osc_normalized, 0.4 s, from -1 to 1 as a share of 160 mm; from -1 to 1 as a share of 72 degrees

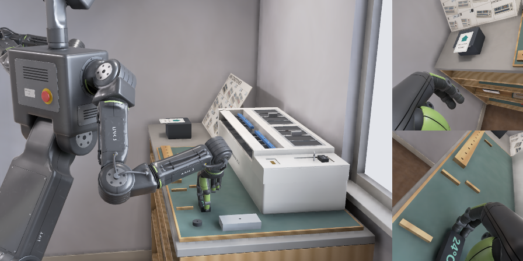R 195 -431 34, -1 0 -100, 71 70 -1, 54, tips 15 12 124, 24 82 125, 6 81 125, -10 40 66, -22 39 60. L 408 250 249, 1 0 -100, -100 1 -1, 47, tips 15 -16 125, 24 -78 126, 6 -78 126, -10 -40 66, -21 -39 59. Base. Camera -948 -1238 639, 78 57 -26, 59 -80 1

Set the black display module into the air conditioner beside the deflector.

[0.004, -0.006, 0.090, 0.000, 0.000, 0.000, 0.25, 0.009, 0.155, -0.025, -0.006, -0.064, -0.006, 0.000, -0.038, -0.013, 0.000, 0.001, -0.018, 0.007, -0.001, -0.016, 0.000, 0.000, 0.000, 0.000, 0.000, 0.000, 0.02, 0.000, 0.000, 0.000, 0.000, 0.000, 0.000, 0.000, 0.000, 0.000, 0.000, 0.000, 0.000, 0.000, 0.000, 0.000, 0.000, 0.000, 0.000]
